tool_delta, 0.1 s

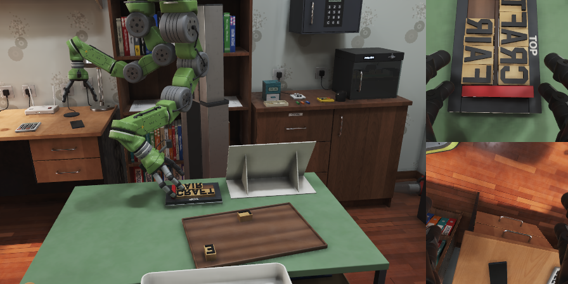R -666 413 1769, -4 99 -12, -91 -9 -40, 126, tips 18 -74 147, 18 74 147, -18 74 147, -18 -74 147. L -134 561 1121, 64 77 6, 9 0 -100, 95, tips 18 56 147, 18 -56 147, -18 -57 147, -18 56 147. Base. Camera 619, -1 35 94, 100 2 0

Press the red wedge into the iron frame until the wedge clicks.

R500500500 L502500498500500500501t500500500i500499500m500501500r500500500
